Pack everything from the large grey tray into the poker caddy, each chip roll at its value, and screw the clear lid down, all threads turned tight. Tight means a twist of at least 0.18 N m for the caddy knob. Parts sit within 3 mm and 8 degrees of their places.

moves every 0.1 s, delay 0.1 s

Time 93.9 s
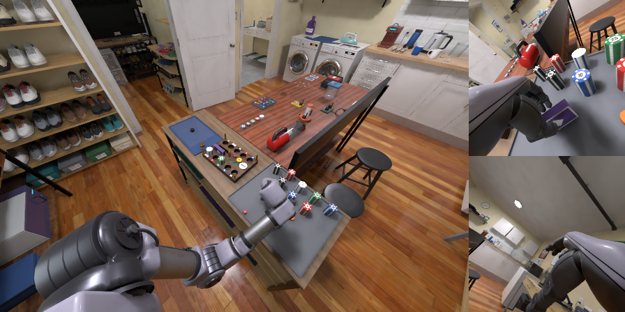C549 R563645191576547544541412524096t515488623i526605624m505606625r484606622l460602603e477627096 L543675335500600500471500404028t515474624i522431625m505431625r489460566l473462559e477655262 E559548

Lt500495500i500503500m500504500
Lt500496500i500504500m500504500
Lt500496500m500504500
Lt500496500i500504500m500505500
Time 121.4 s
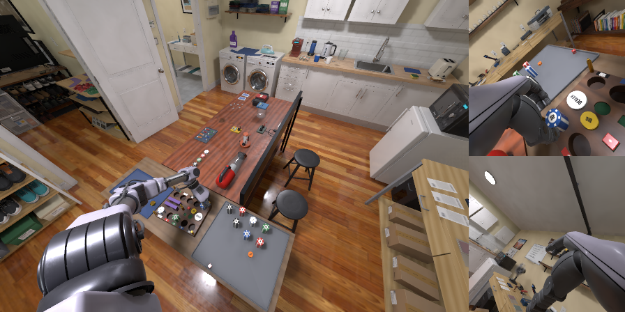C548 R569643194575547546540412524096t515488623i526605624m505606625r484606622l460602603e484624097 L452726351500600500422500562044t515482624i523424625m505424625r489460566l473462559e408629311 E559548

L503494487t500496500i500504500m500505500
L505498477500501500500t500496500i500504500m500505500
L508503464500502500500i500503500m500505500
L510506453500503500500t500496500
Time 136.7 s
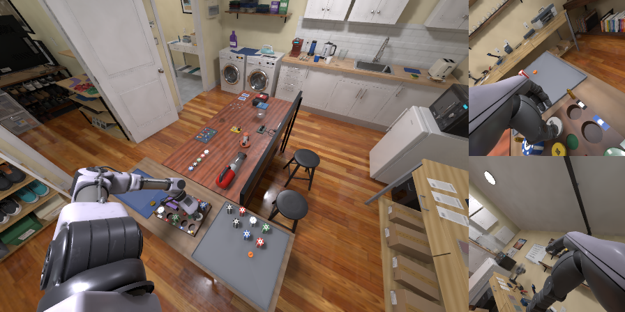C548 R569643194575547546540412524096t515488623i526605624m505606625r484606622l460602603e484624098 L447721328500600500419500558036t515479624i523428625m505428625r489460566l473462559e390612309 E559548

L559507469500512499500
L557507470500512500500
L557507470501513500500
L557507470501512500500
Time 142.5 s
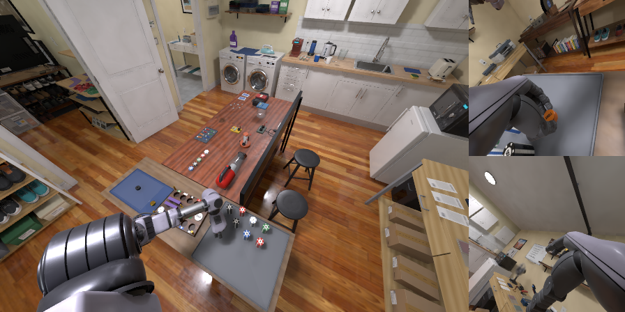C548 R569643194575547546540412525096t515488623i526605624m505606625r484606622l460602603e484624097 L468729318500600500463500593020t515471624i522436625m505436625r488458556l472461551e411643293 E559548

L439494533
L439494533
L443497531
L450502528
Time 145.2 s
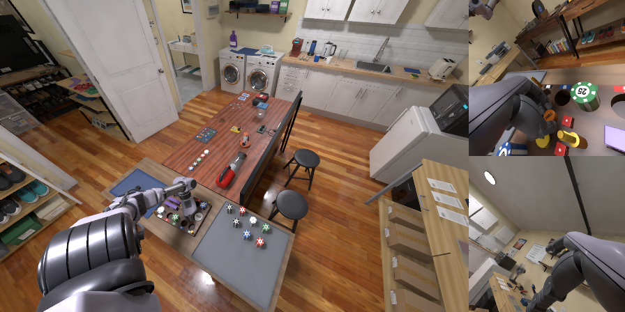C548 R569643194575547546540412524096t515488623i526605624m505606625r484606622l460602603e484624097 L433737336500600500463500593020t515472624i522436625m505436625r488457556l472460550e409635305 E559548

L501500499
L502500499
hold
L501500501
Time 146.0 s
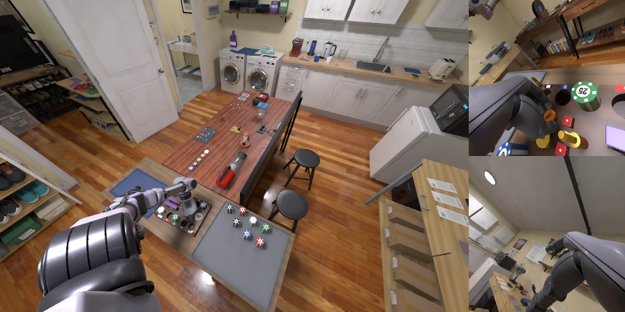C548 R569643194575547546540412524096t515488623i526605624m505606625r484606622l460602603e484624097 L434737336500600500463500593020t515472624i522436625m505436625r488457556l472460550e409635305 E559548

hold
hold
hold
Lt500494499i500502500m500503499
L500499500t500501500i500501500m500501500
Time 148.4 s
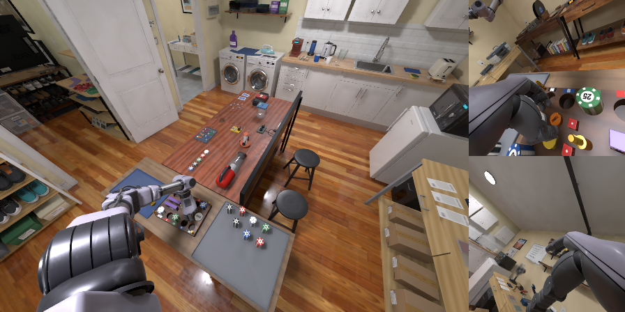C548 R568643194575547546540412524096t515488623i526605624m505606625r484606622l460602603e484624097 L435730336499600500464500593044t515482624i523424625m505423626r489460566l473462559e403629306 E559548

L547491493500504500500
L559492492500505500500
L567493491500505499500
L568493491500504500500
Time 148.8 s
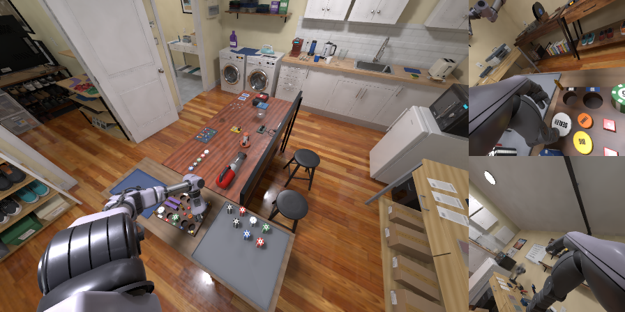C548 R569643194575547546540412524096t515488623i526605624m505606625r484606622l460602603e484624098 L455726333500600500469500595047t515484624i523422625m505422626r489460566l473462559e412637303 E559548

L566493491500504500500
L567493491500505500500
L568493491500505500500
L563494491500504500500
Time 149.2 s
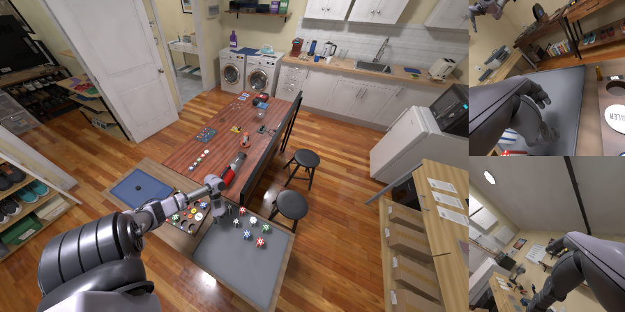C548 R569643194576547545540412524096t515488623i526605624m505606625r484606622l460602603e484624098 L483723330500600500475500597048t515484624i523422625m505422626r489460566l473462559e433648299 E559548

L553498492500504500500
L541503494500503500500
L524509497
L511512499
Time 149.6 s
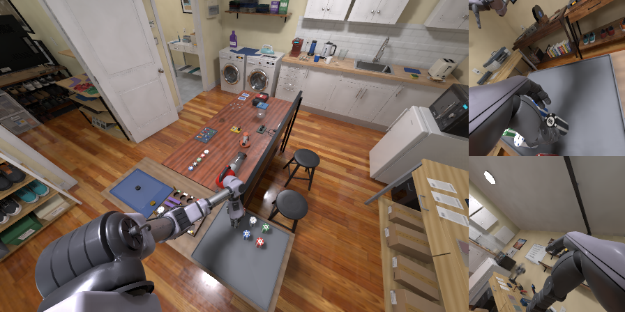C548 R569643194576547546540412524096t515488623i526605624m505606625r484606622l460602603e484624098 L503723327500600499480501598048t515484624i523422625m505422626r489460566l473462559e452651296 E559548

L502510500
hold
hold
L499500500
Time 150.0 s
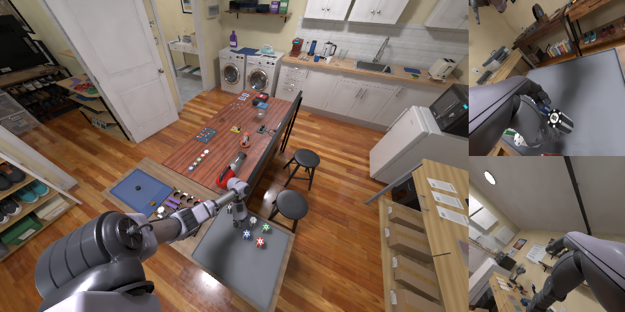C548 R569643194575547546540412524096t515488623i526605624m505606625r484606622l460602603e484624097 L505726327500600500480500598048t515484624i523422625m505422626r489460566l473462559e455651296 E559548

hold
hold
hold
L499504500
L499509499
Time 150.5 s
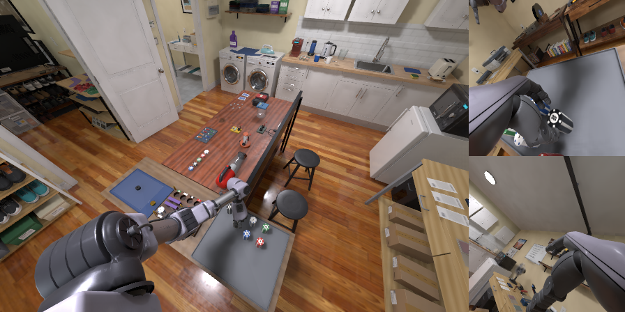C548 R569643194575547546540412524096t515488623i526605624m505606625r484606622l460602603e484624097 L504727327500600500480500598048t515484624i523422625m505422626r489460566l473462559e454651296 E559548

L499512499
L500513499
L500513499
L500511499500501500500
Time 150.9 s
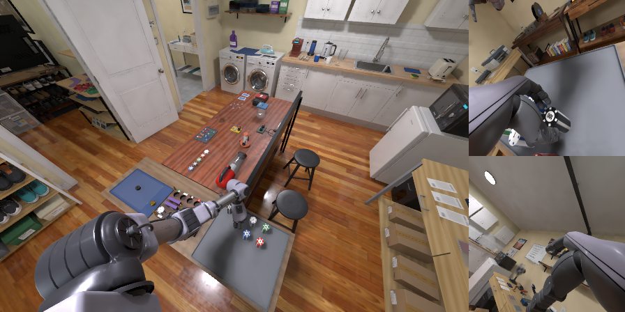C548 R569643194575547546540412524096t515488623i526605624m505606625r484606622l460602603e484624097 L504732327500600499480500598048t515484624i523422625m505422626r489460566l473462559e458650296 E559548

L500506500
hold
L500500500
hold
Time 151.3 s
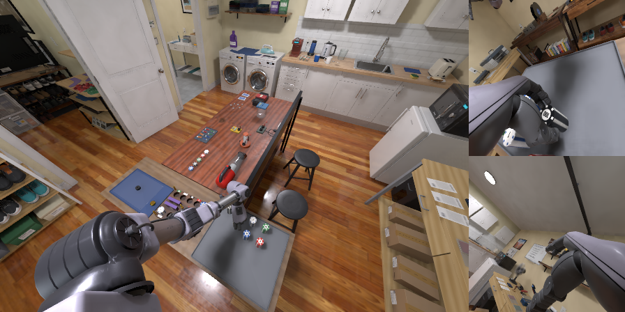C548 R569643194575547546540412524096t515488623i526605624m505606625r484606622l460602603e484624097 L504734327500600500480500598047t515484624i523422625m505422626r489460566l473462559e459650296 E559548

Lt500498500i500502500m500502500
Lt500494500i500505500m500506500
hold
Lt500495500i500505500m500506500
Lt500496500i500505500m500506500
Lt500501500i500505500m500506500
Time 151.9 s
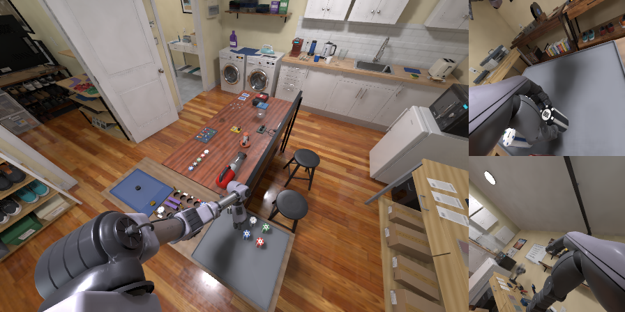C548 R569643194575547546540412524096t515488623i526605624m505606625r484606622l460602603e484624097 L504734327500600500480500598036t515479624i523428625m505429626r489460566l473462559e459650296 E559548

Li500505500m500501499
Lt501494499i500502499m500503498
Lt501485497i500503499m500505498r500500497l500500497
Lt502482496i500504498m500506498
L500499500t501487498i500504499m500505499r500500497
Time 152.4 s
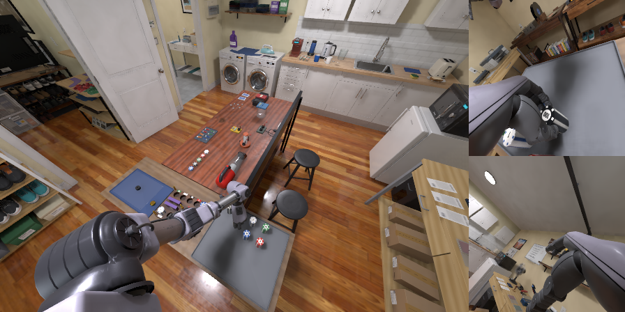C548 R569643194575547546540412524096t515488623i526605624m505606625r484606622l460602603e484624097 L504734327500600500480500598033t515478624i523430625m505431625r489460564l473462558e459650296 E559548

L500495500i500505499m500506498r500500497l500500498
L498489501i500506499m500507498l500500498
L494482501500501500500r500500497l500500498
L487478499500504500500t501487497r500499497l500500498
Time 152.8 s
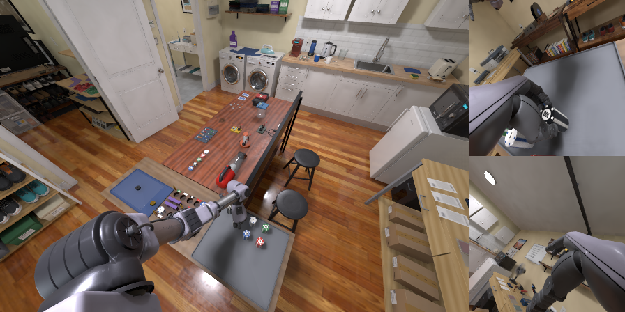C548 R569643194575547546540412524096t515488623i526605624m505606625r484606622l460602603e484624097 L503731327500600500481500598032t515478624i523430625m505431625r489460561l473462555e455651295 E559548

L472479497500509500500t501485497i500507499m500508498l500499498
L457483497500513500500t501484496m500509497r500499498l500499498
L445487496499516500500t501483496i499508498r500499498l500499498
L441488495499518500500
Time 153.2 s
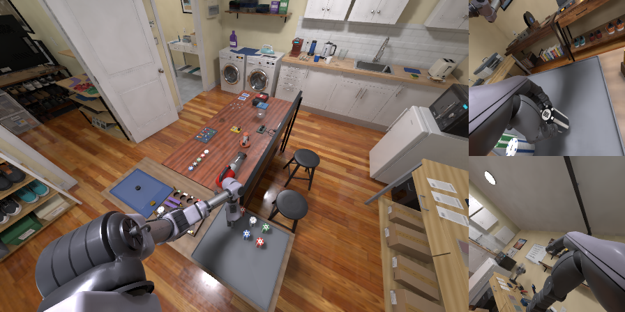C548 R569643194575547546540412524096t515488623i526605624m505606625r484606622l460602603e484624097 L490723326500600500494500600032t515477624i523430625m505431626r488459558l473461553e438651295 E559548

L439489495500519501500r500499499l500499499
L438489495500519501500
L438490495499519500500
L438490495499519500500
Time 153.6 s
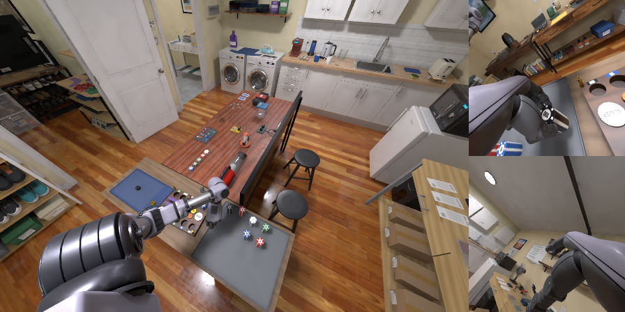C548 R569643194575547546540412525096t515488623i526605624m505606625r484606622l460602603e484624097 L465719323500600501521500598032t514477624i522431625m505431625r488458556l472460551e416644296 E559548

L440493496500518500500
L445498496500517501500
L462510497499512501500
L479519498499506500500
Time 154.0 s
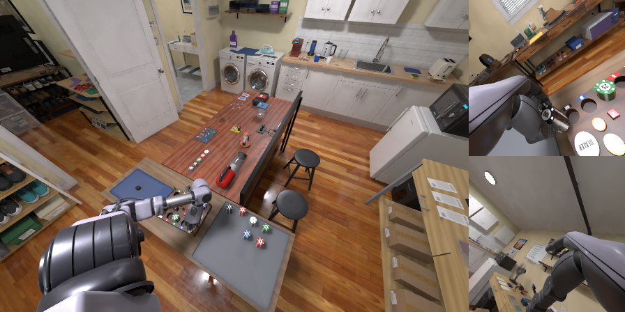C548 R568643194575547546541412524096t515488623i526605624m505606625r484606622l460602603e484624097 L440718321500600500546500589032t514477624i522431625m505431625r488458556l472460551e400634296 E559548

L493520498500502500500
L499513500
L501506500
hold
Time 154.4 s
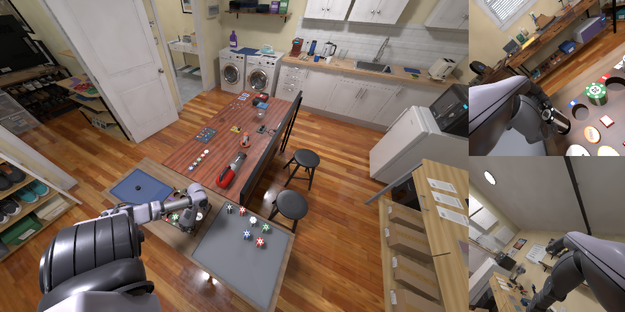C548 R569643194575547546540412524096t515488623i526605624m505606625r484606622l460602603e484624098 L439724321500600500548500588032t514477624i522431625m505431625r488458556l472460551e403639293 E559548

hold
hold
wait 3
L500501501
L500502501
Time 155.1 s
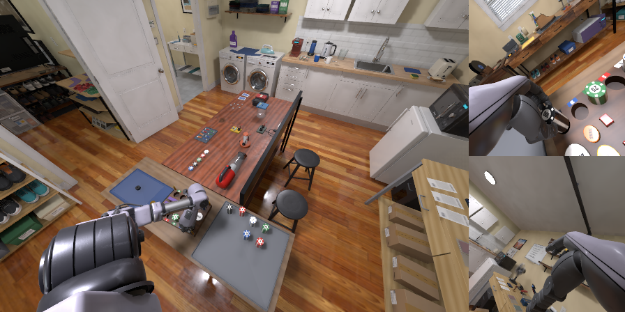C548 R569643194575547546540412524096t515488623i526605624m505606625r484606622l460602603e484624097 L439725321500600500548500588032t514477624i522431625m505431625r488458556l472460551e403639292 E559548

L501503501
L501503500
L501503500
L500504500
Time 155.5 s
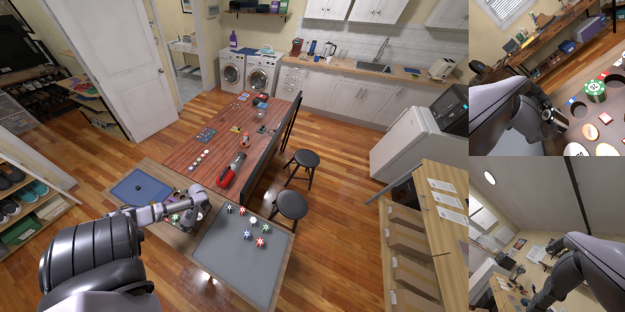C548 R569643194575547546540412524096t515488623i526605624m505606625r484606622l460602603e484624097 L439726321500600500548500588032t514477624i522431625m505431625r488458556l472460551e405640292 E559548

hold
hold
L500499500
hold
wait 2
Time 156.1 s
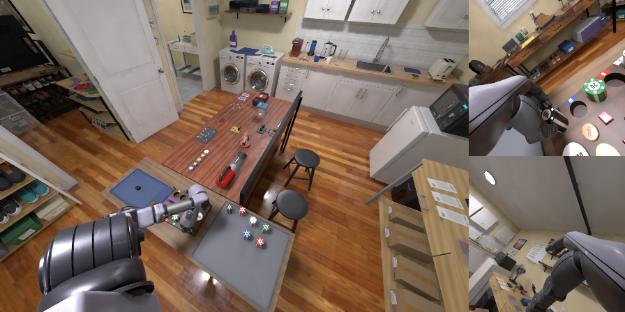C548 R569643194575547546540412524096t515488623i526605624m505606625r484606622l460602603e484624097 L439727321500600500548500588032t514477624i522431625m505431625r488458556l472460551e405641291 E559548

L500506500
L500513500
L500515500
L500512500
L500506501
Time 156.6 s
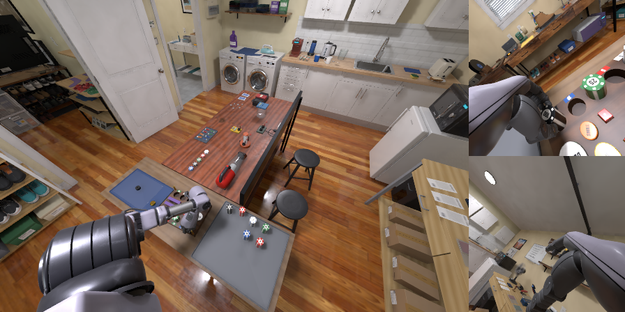C548 R569643194575547546540412524096t515488623i526605624m505606625r484606622l460602603e484624097 L439732321500600500548500588032t514477624i522431625m505431625r488458556l472460551e409644289 E559548

hold
hold
L500500500t501487497i500506499m500507498
Lt500496499i500502499m500502499
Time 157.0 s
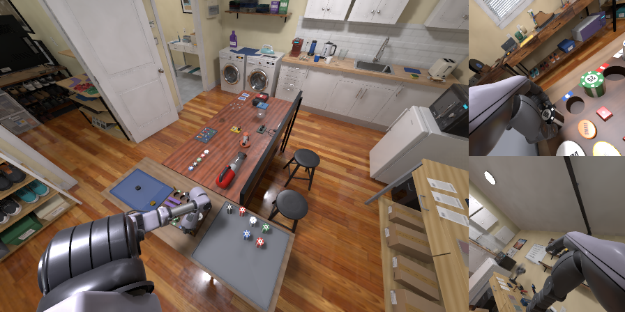C548 R569643194575547546540412524096t515488623i526605624m505606625r484606622l460602603e484624097 L439733321500600500548500588032t514477624i522431625m505431625r488458556l472460551e410644289 E559548

Lt500501500i500499500m500499500
hold
Li500499500m500499500
L500499500t500501500i500499500m500499500
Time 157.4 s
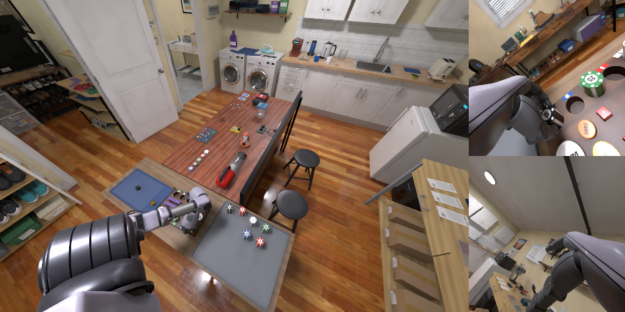C548 R569643194575547546540412524096t515488623i526605624m505606625r484606622l460602603e484624097 L439733321500600500548500588035t514479624i523429625m505429625r488458556l472460551e410644289 E559548

L500493500t500503500i500497500m500497500
L500486500t500506500i501494500m500493500r500501503l500501502
L502475500500499500500r500501505l500501504
L508467499500498500500t501502500r500502506l501502505
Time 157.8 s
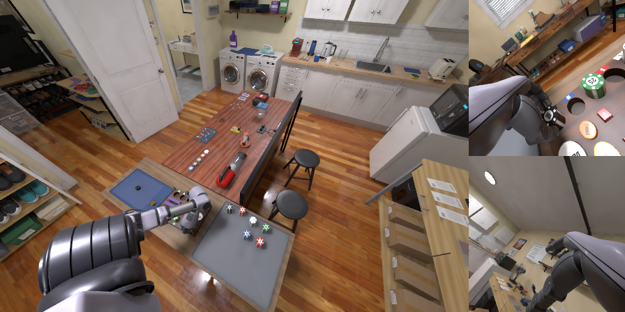C548 R569643194575547546540412524096t515488623i526605624m505606625r484606622l460602603e484624097 L439729321500600500548500588044t514483624i523425625m505424626r488458558l472461552e406641291 E559548

L520465497499495500500r500501505l500501505
L534469495499492500500r500501504l500501504
L549480494499488499500r500500503
L557493492500485500500
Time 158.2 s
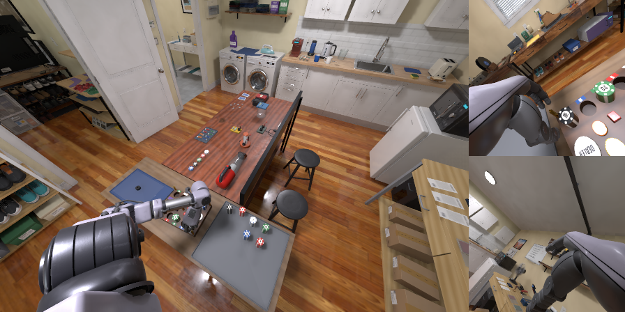C548 R569643194575547546540412524096t515488623i526605624m505606625r484606622l460602603e484624097 L449715320499600500540500592047t515484624i523423625m505422626r489460564l473462558e406639295 E559548

L562503491499484500500r500500501l500500501
L563505491499485500500
L562506492500485500500
L562506491501484500500
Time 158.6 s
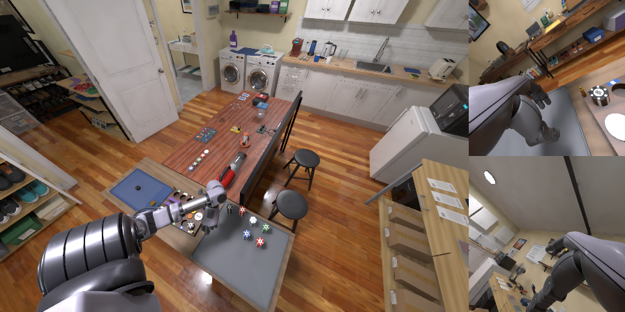C548 R569643194576547546540412524096t515488623i526605624m505606625r484606622l460602603e484624098 L474716317499600499519501598047t515484624i523423625m505422626r489460566l473463560e426651290 E559548

L563506490500484500500
L563505491500484499500
L561505492501485499500
L557506492501486500500
